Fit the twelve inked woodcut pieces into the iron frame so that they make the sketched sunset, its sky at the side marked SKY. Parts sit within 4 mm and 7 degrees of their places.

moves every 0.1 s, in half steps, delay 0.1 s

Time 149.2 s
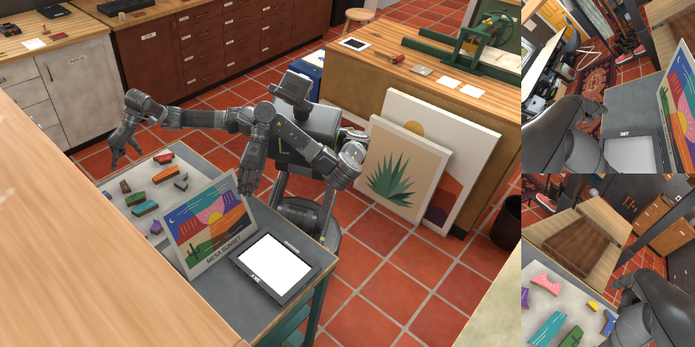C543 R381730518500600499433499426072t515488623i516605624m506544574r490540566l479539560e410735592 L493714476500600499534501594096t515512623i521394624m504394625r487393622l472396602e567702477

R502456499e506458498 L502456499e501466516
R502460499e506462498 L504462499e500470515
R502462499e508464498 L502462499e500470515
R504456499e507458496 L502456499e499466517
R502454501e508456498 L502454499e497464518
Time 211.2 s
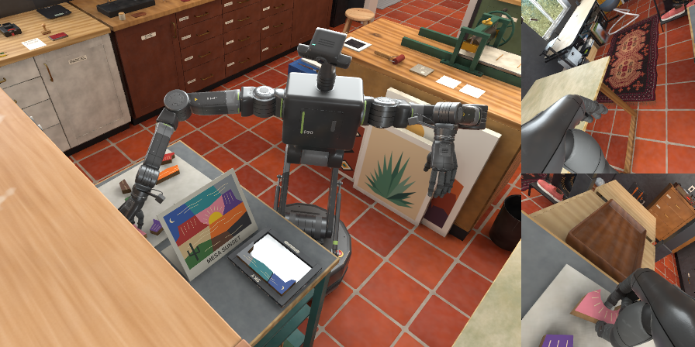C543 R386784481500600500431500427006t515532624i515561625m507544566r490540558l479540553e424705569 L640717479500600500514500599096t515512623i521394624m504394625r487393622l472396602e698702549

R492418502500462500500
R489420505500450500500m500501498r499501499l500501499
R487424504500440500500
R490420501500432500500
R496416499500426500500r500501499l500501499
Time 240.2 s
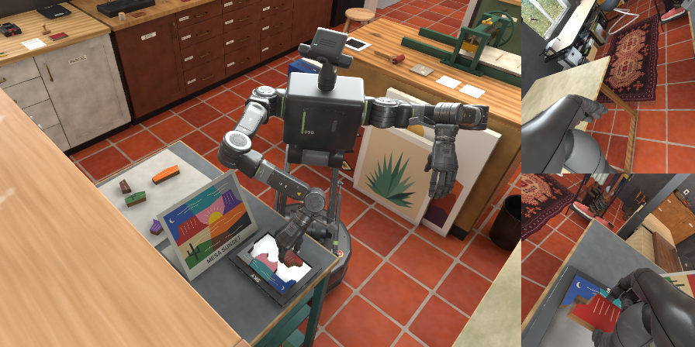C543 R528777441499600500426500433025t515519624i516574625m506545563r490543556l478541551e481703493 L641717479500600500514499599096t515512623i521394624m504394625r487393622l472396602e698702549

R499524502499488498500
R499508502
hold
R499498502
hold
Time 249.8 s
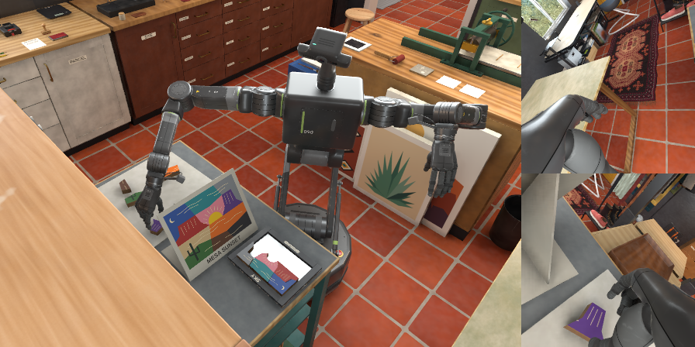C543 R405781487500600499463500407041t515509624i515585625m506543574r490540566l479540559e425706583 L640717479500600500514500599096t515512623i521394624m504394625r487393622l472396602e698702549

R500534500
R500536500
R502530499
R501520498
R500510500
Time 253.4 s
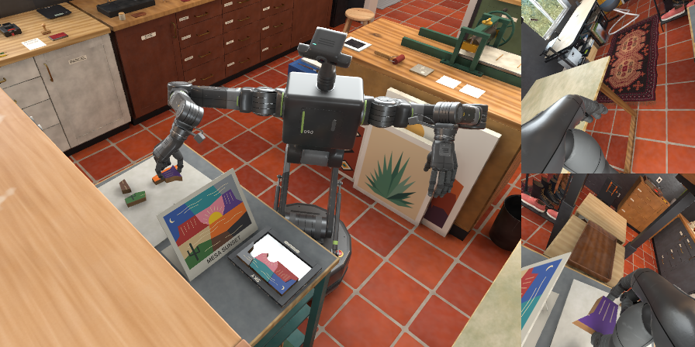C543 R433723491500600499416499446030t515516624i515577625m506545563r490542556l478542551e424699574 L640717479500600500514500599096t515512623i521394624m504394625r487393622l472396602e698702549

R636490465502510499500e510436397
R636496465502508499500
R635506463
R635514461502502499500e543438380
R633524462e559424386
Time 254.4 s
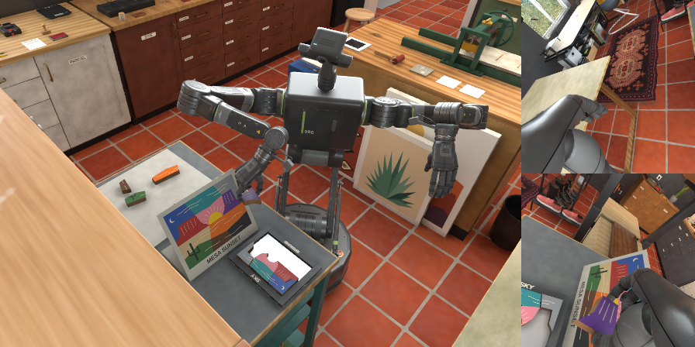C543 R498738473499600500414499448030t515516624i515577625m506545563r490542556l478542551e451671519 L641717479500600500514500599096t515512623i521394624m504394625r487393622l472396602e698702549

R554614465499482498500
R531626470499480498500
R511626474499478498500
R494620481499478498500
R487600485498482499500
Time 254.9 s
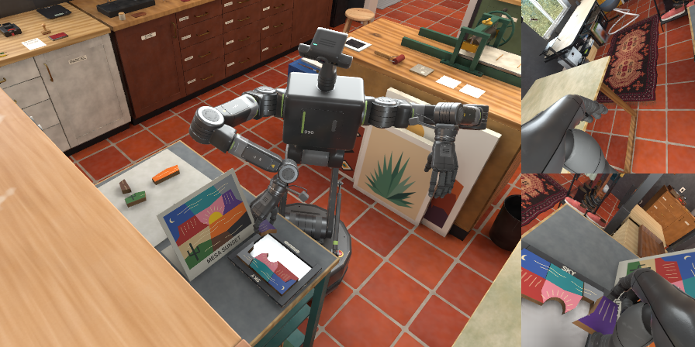C543 R506769465500600501424500434030t515516624i515577625m506545563r490542556l478542551e458688506 L641717479500600500514500599096t515512623i521394624m504394625r487393622l472396602e698702549

R484572490498486499500
R488546495
R491522498498496501500
hold
hold
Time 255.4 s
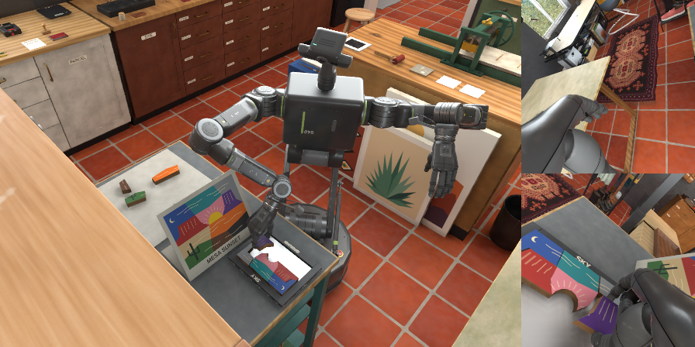C543 R504780464500600500429500429030t515516624i515577625m506545563r490542556l478542551e457696506 L641717479500600500514500599096t515512623i521394624m504394625r487393622l472396602e698702550

hold
hold
R497498503
R495498504
hold
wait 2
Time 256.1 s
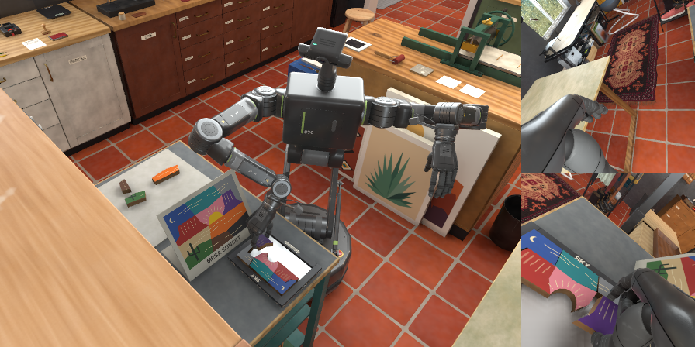C543 R504780464500600500429500429030t515516624i515577625m506545563r490542556l478542551e456696506 L641717479500600500514500599096t515512623i521394624m504394625r487393622l472396602e698702550

R500510500e503502497
R500520500e506506494
R499530502e506516494
R499532502e505520494
R499530502e505518494
R498524501
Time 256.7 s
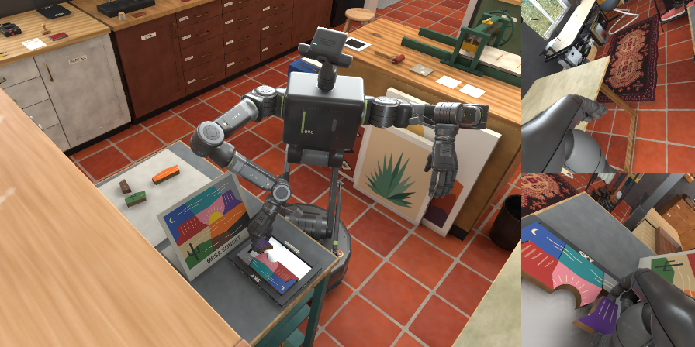C543 R504787464500600500429500429030t515516624i515577625m506545563r490542556l478542551e458699505 L641717479500600500514500599096t515512623i521394624m504394625r487393622l472396602e698702550

R498514501
R498506501
hold
R499500502
hold
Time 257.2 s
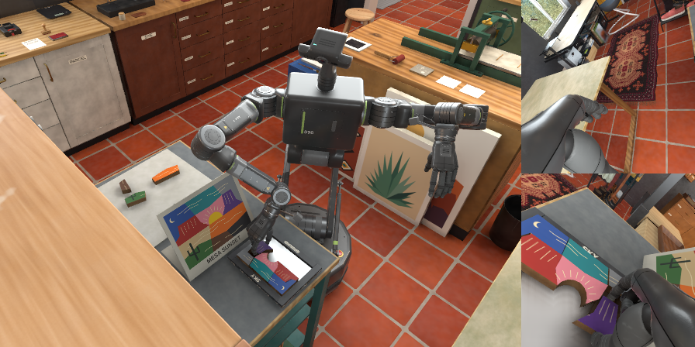C543 R504790464500600500429500430030t515516624i515577625m506545563r490542556l478542551e458701504 L641717479500600500514500599096t515512623i521394624m504394625r487393622l472396602e698702549

hold
Rt501512499i501489499
Rt500504500i500496500
R498500501t500499500i500501500
Rt500498500i500501500
Rt500498500i500502500
Rt500498500i500502500
Rt500495500i500505500m500500502r500499501l500499501
R498498501t500496500m500499506r500497503l500499504
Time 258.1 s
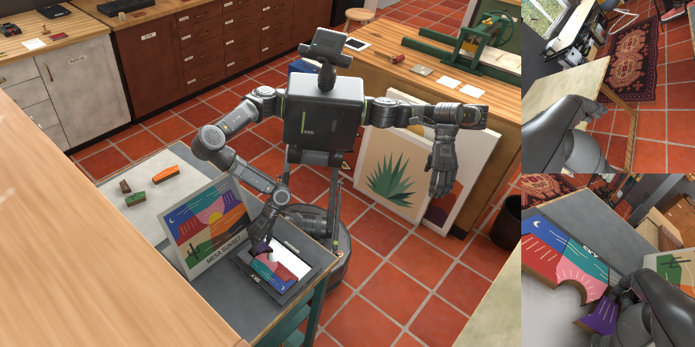C543 R504790464500600500429500429036t515512624i515581626m506545563r490542556l478541551e458701504 L641717479500600500514500599096t515512623i521394624m504394625r487393622l472396602e698702549

Rr500499506l500499503
Rm500500506r500499505l501499506
Rm500500506
Rr500500502
Rm500500503r500500502l500500502
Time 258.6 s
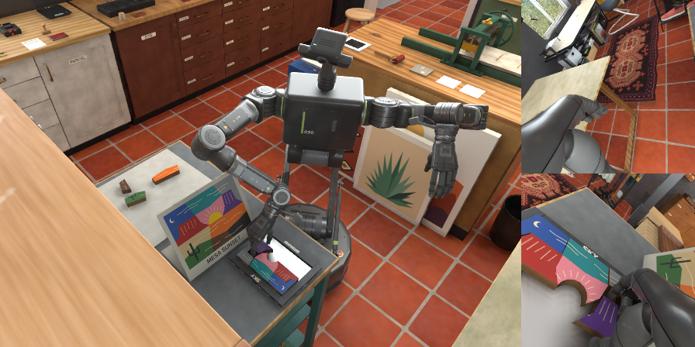C543 R504790464500600500429500429040t515509624i515584626m506544572r490540562l479540558e458701504 L641717479500600500514500599096t515512623i521394624m504394625r487393622l472396602e698702549

R501494502490500509500r500500502
R502490501482500518500r500500502l500499501e523514485
R504488501479500521500r500500502e521526485
R501490498482500518500e517522488
R491494492
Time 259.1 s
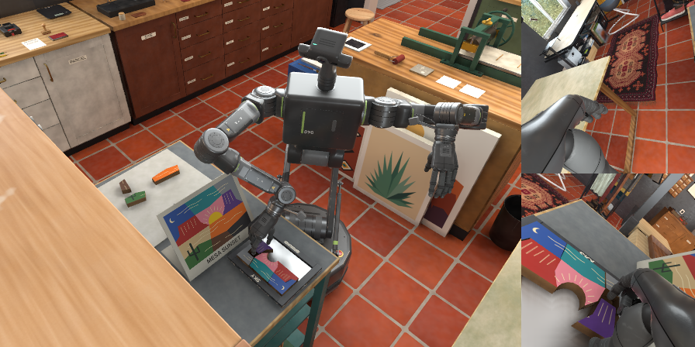C543 R504788463487598487430482431040t515509624i515584626m506544574r490540566l478539559e462705502 L641717479500600500514500599096t515512623i521394624m504394625r487393622l472396602e698702549

R483496486497500503500
R476498484
R479500486
R484500490
R490498495
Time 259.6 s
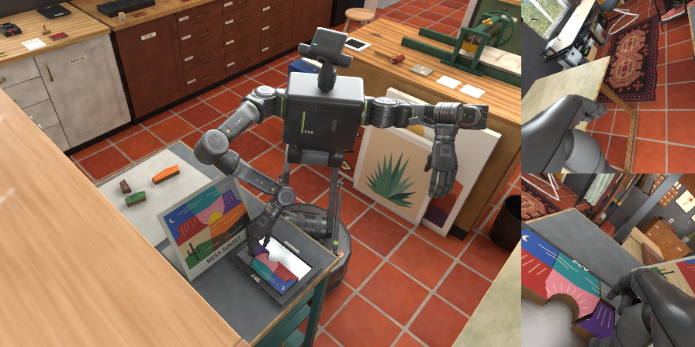C543 R500788460486598486431480431040t515509624i515584626m506544574r490540566l478539559e460704503 L641717479500600500514500599096t515512623i521394624m504394625r487393622l472396602e698702549

hold
hold
hold
R503484503503500497500t500505500i500495500
R504466507508500491500t500511500i500490500
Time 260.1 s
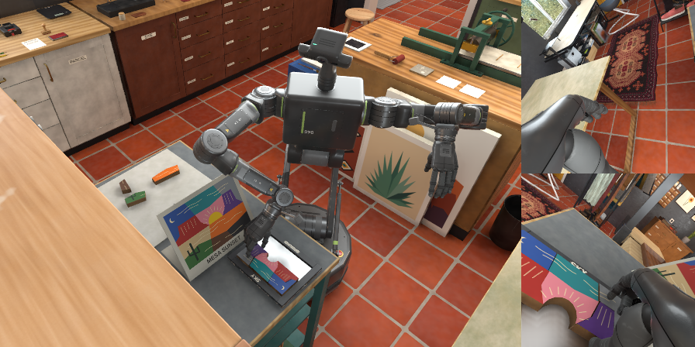C543 R500785460487598487430482431036t515512625i515581626m506544574r490540566l478539559e460703503 L641717479500600500514500599096t515512623i521394624m504394625r487393622l472396602e698702550

R498436507510500486500t500511500i500489500e472454523
R487412506514500485500t500510500i500494500e462438534
R475388506511502488500t500503500i500495500e456428547
R466376510506502494500t500503500e454428556
R452368515505502496500i501494499e449434568
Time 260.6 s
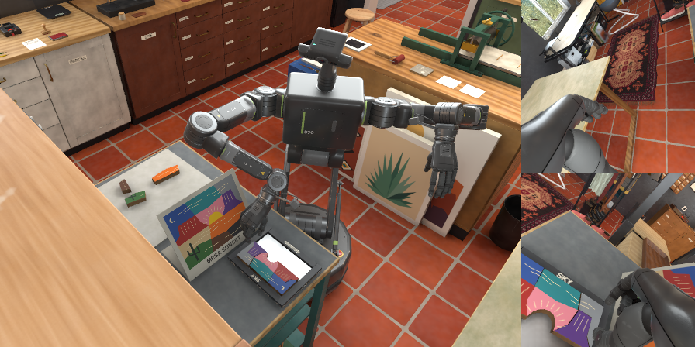C543 R496763461496600495428494430021t515522625i515572626m506544574r490540566l478539559e450688513 L641717479500600500514500599096t515512623i521394624m504394625r487393622l472396602e698702550

R441374520505502496500t501507498i501490498m500500498r500501498l500501498e449446578
R427382522503502497500t500501500i500499500m500500501r500501500l501500500e444458590
R416394526503502497500i500503500m500500501r500500501e447470595
R402406530503502497500i499505501l500500501
R391418533503504497500
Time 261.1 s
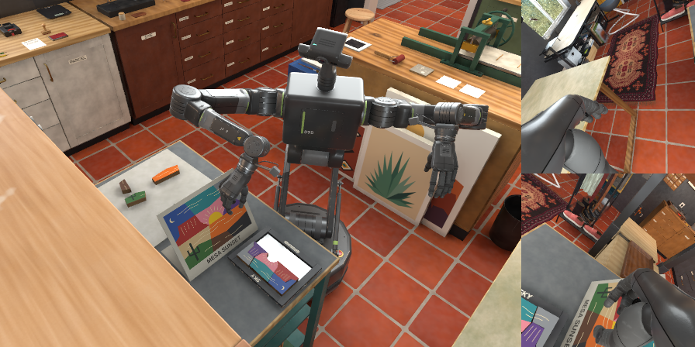C543 R477734467499600498427498431018t515524624i515570625m506544574r490540566l479539559e436678536 L641717479500600500514500599096t515512623i521394624m504394625r487393622l472396602e698702550

R382436538
R376452538502502499500
R370468539502502499500
R368480540
R369494542501504502500
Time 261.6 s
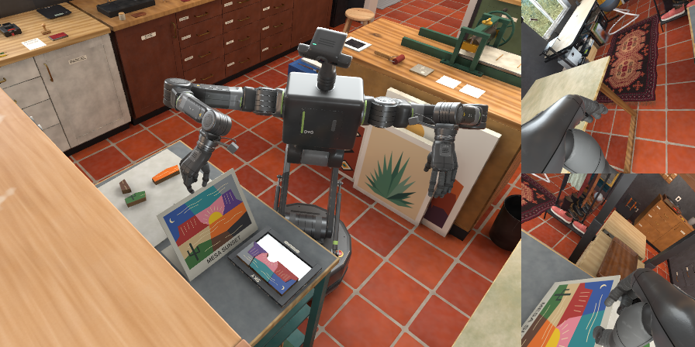C543 R445722477501600500426501433019t515523625i515570626m506544574r490540566l478539559e425689562 L641717479500600500514500599096t515512623i521394624m504394625r487393622l472396602e698702550

R368502540
R368514540
R370520539500502500500
R372532539
R374540538501504502500
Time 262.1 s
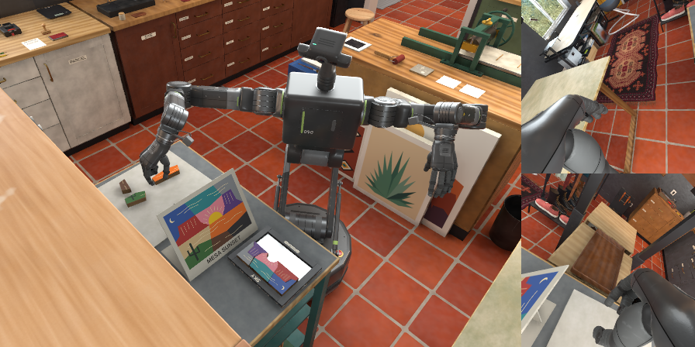C543 R411727487501600500425501434019t515523625i515570626m506544574r490540566l478539559e424701579 L640717479500600500514500599096t515512623i521394624m504394625r487393622l472396602e698702550

R378550537
R383560535e504528528 Le502500499
R387570534498502501500e506524521
R395576532e503516511
R400586528499504502500e501504504
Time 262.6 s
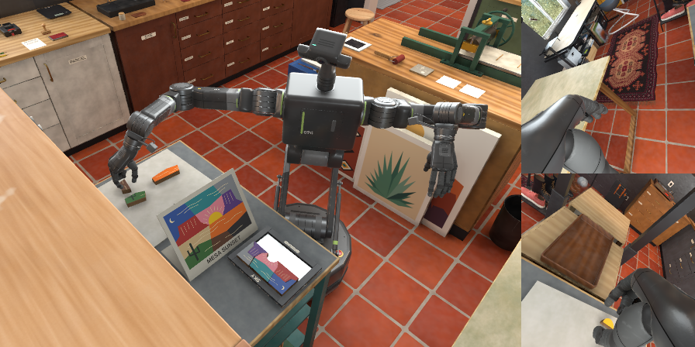C543 R378745497501600500423501436019t515523625i515570626m506544574r490540566l478539559e425707585 L640717479500600500514500599096t515512623i521394624m504394625r487393622l472396602e698702550

R404596527
R411600525
R419602522500502500500
R431602519
R440592514
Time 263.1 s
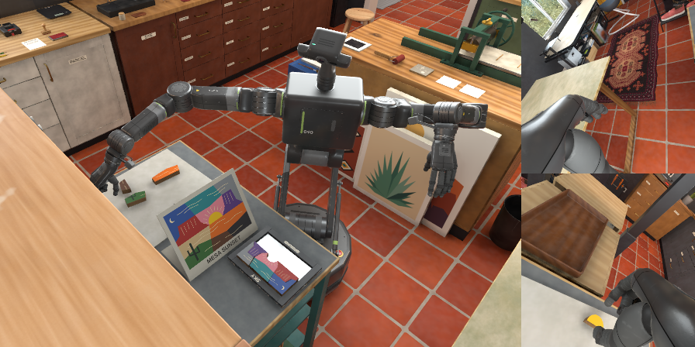C543 R358769503501600501422501437019t515523625i515570626m506544574r490540566l478539559e424704578 L640717479500600500514500599096t515512623i521394624m504394625r487393622l472396602e698702550

R457570509499502502500e498504444 Le502500499
R470548505
R487526500
hold
R503500497
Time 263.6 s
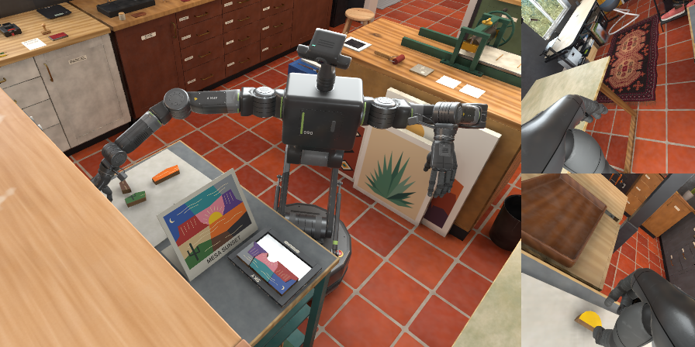C543 R350781505500600500421500438019t515523625i515570626m506544574r490540566l478539559e424705568 L640717479500600500514500599096t515512623i521394624m504394625r487393622l472396602e698702550

hold
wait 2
R503498497
R505498496
hold
hold
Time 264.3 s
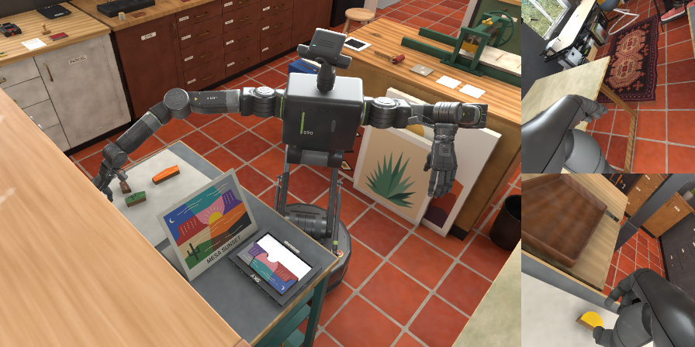C543 R351781505500600500421500438019t515523625i515570626m506544574r490540566l478539559e424705568 L640717479500600500514500599096t515512623i521394624m504394625r487393622l472396602e698702550

hold
R501510498
R501524498
R501534498
R500534500
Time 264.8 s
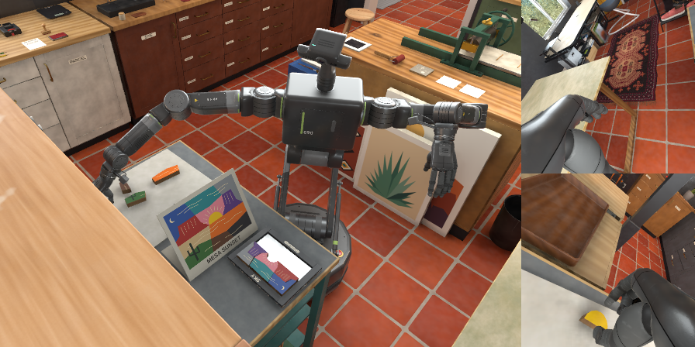C543 R351786504500600500421500438019t515523625i515570626m506544574r490540566l478539559e424706566 L640717479500600500514500599096t515512623i521394624m504394625r487393622l472396602e698702550

R502526499
R500516500
hold
R502500499
hold
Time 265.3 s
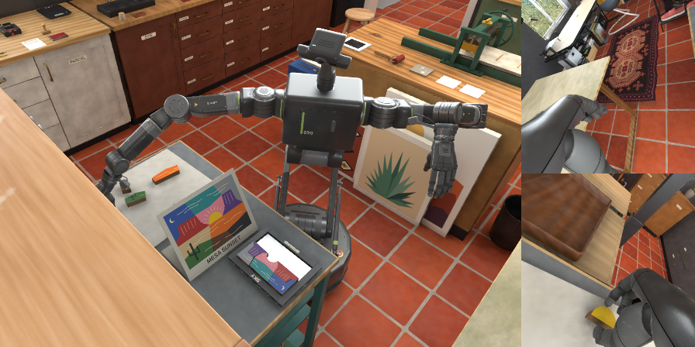C543 R351790504500600500421500438019t515523625i515570626m506544574r490540566l478539559e424708564 L640717479500600500514500599096t515512623i521394624m504394625r487393622l472396602e698702550

hold
hold
hold
R500498500
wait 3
Rt500507500i500493500
R502496499t500513500i501488500
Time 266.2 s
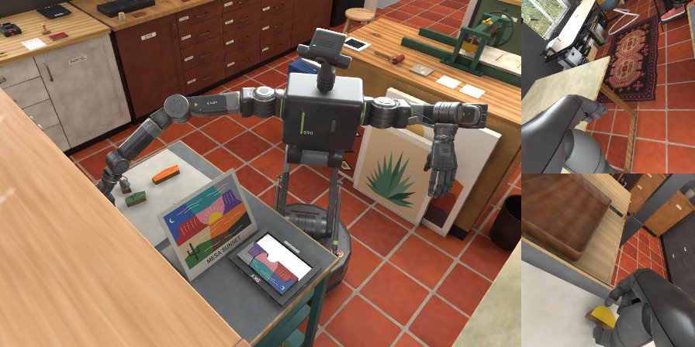C543 R351790505500600500421500438017t515525625i515569626m506544574r490540566l478539559e424708564 L640717479500600500514500599096t515512623i521394624m504394625r487393622l472396602e698702550

Rt500505499i500496499r500500499
Rt501509498i501492498m500500498r500500498l501500499
Rt501513496i502487496m500500497r500500497l501500497
Rt501515496i502486496r500500497
Ri502486496m500500497r500500497l501500497
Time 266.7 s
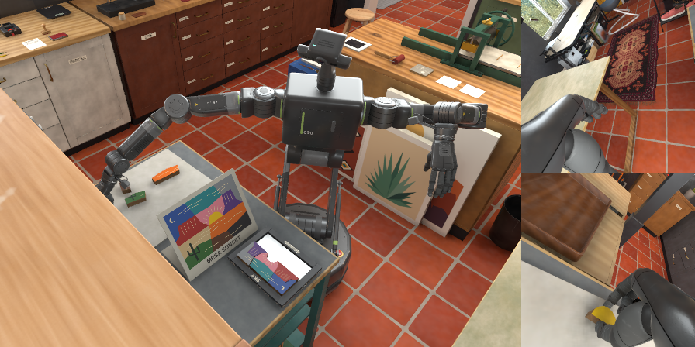C543 R351790505500600500421500438007t515531624i515563625m506544571r490540563l479539556e424708564 L640717479500600500514500599096t515512623i521394624m504394625r487393622l472396602e698702550

Rt501515495m500500497r500500497l501500498
Rm500500497r500500497l500500498
Ri502486495m500500497r500500497l500500498
R502488499
R502470499t501514496m500500497r500501497l500501498
R506444494500504500500
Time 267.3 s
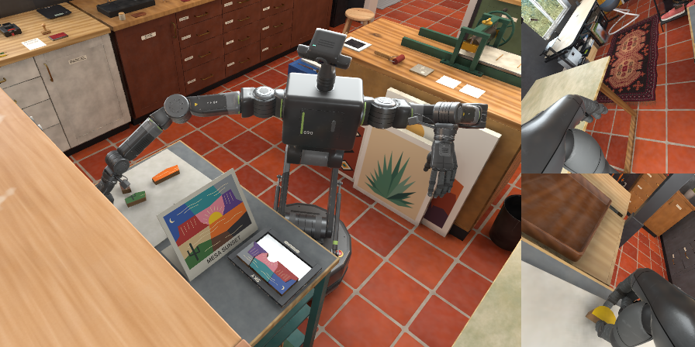C543 R351788505500600500421500438007t515532624i515563625m507544567r490540559l479539554e424707565 L640717479500600500514500599096t515512623i521394624m504394625r487393622l472396602e698702550

R517418487500508500500m500500497l500501498
R532398476500514500500
R546386465500520500500m500501498r499501499l500501499
R558382457500524500500
R568382454502526499500
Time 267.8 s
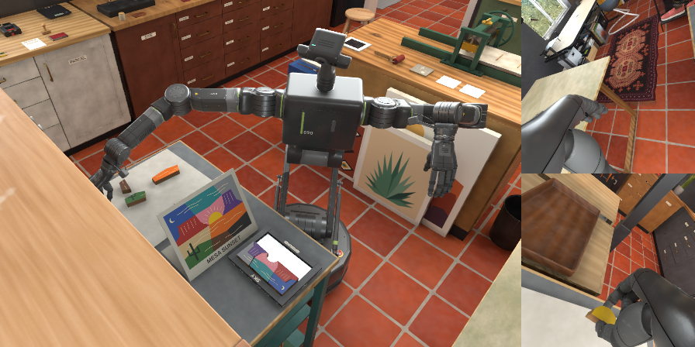C543 R358765499500600499415500448008t515531624i515563625m507545564r490541557l478541551e424703576 L640717479500600500514500599096t515512623i521394624m504394625r487393622l472396602e698702550

R577390451502524499500m500500499r500502499
R587396449502522499500
R595406448502518499500
R601416448502516499500
R612426447502514499500e503466455
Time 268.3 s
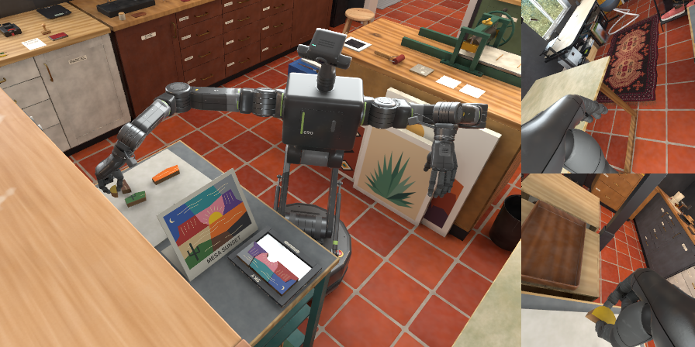C543 R379738487499600499406499466008t515531624i515563625m507545563r490543556l478541551e424699571 L640717479500600500514500599096t515512623i521394624m504394625r487393622l472396602e698702550

R618436448501512498500e503460449 Le501502498
R625446450501510498500
R629460450503508497500
R632470452
R634480453
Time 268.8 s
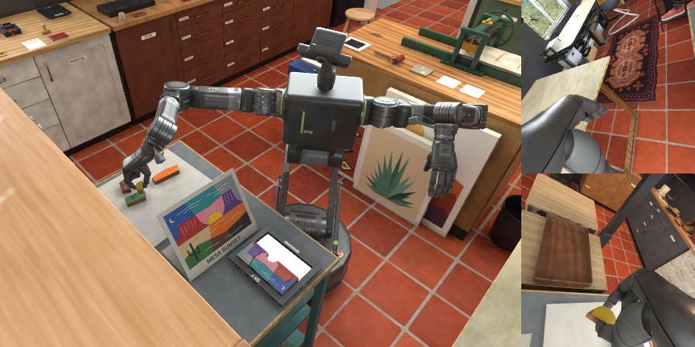C543 R410724475499600498403499476008t515531624i515563625m507545563r490543556l478541551e426690558 L640717479500600500514500599096t515512623i521394624m504394625r487393622l472396602e698702550

R635490455e522464428
R637498456e527462425
R636506459502498499500e533468421
R636512461502494499500e536476420
R635522463502492499500e542480418
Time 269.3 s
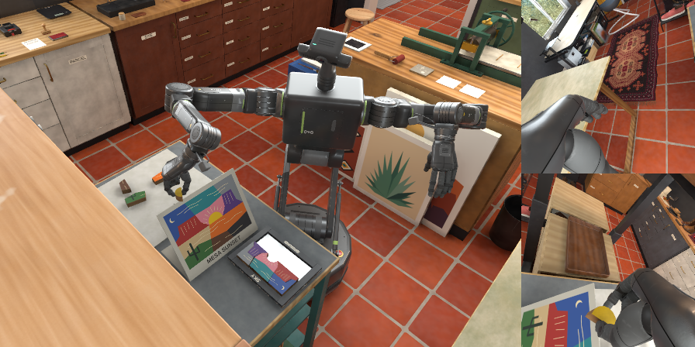C543 R444722465499600499403499475008t515531624i515563625m507545563r490543556l478541551e433682539 L641717479500600500514500599096t515512623i521394624m504394625r487393622l472396602e698702550

R634528466499490498500e548476423
R629540471499488498500e553478426
R624550475499486498500e555488427
R619560479502484499500e557502426
R614572482501480498500e556518429
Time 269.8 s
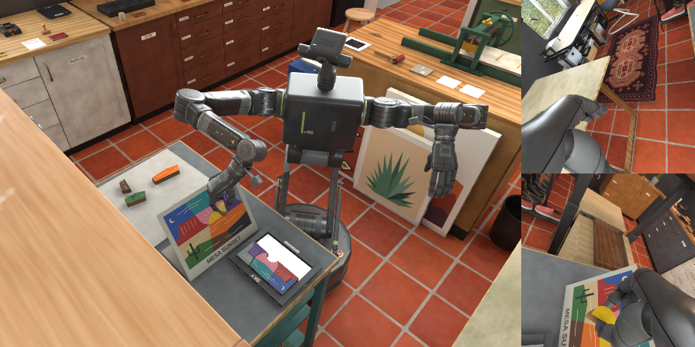C543 R479733457500600499406499465008t515531624i515563625m507545563r490543556l478541551e447679519 L641717479500600500514500599096t515512623i521394624m504394625r487393622l472396602e698702550

R607584486499476498500e554530436
R598594491499474498500e548538444
R589604496499474498500e549544448
R579608499499472498500
R568610504500472500500
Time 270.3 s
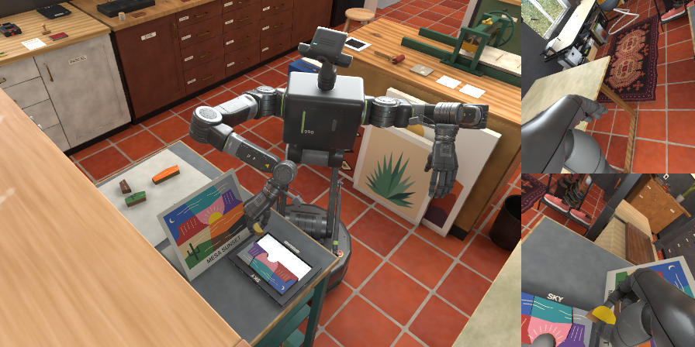C543 R505757454500600500416500446008t515531624i515563625m507545563r490543556l478541551e461689504 L641717479500600500514500599096t515512623i521394624m504394625r487393622l472396602e698702550

R554602507500474500500
R540584509498478499500
R525562507498482499500
R514538506
R505514503499496498500
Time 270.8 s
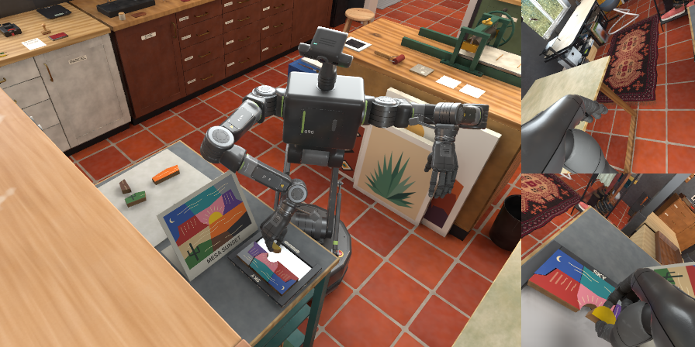C543 R517779456500600500428500430008t515531624i515563625m507545563r490543556l478541551e467701499 L641717479500600500514500599096t515512623i521394624m504394625r487393622l472396602e698702550

hold
hold
hold
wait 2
R497500503
R495500504
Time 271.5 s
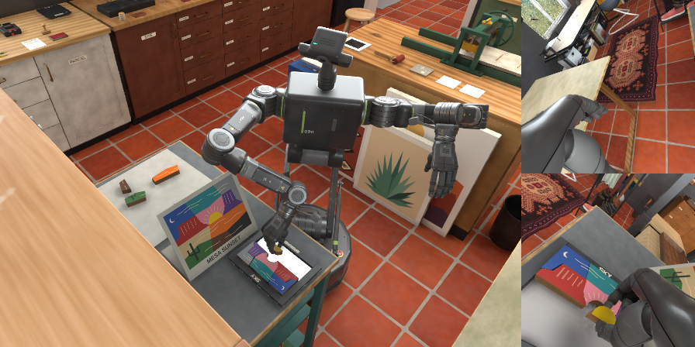C543 R517780456500600500429500430008t515531624i515563625m507545563r490543556l478541551e467701499 L641717479500600500514500599096t515512623i521394624m504394625r487393622l472396602e698702550

hold
R498498501
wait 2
R499508502500496500500
R501520502500494500500
R499530502
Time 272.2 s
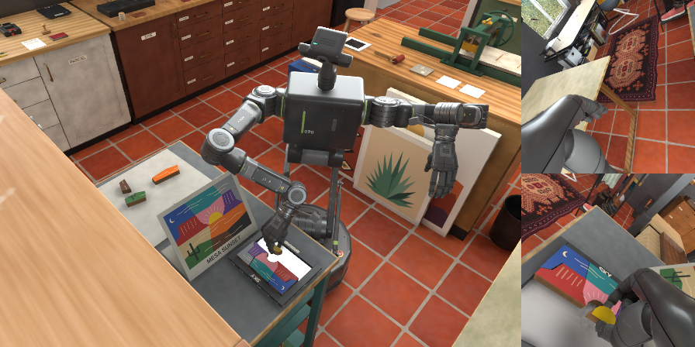C543 R517781456500600500430500428008t515531624i515563625m507545563r490543556l478541551e466702499 L641717479500600500514500599096t515512623i521394624m504394625r487393622l472396602e698702550

R499532502500498500500
R499530502
R500524500
R498514501
R498506501
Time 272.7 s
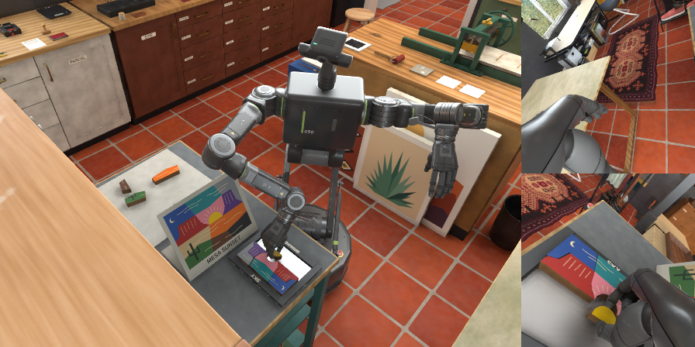C543 R517789456500600500431500427008t515531624i515563625m507545563r490543556l478541551e467707499 L641717479500600500514500599096t515512623i521394624m504394625r487393622l472396602e698702550

hold
hold
hold
Rt501508498i501493498
R499500502t500499500i500499500
Ri500501500
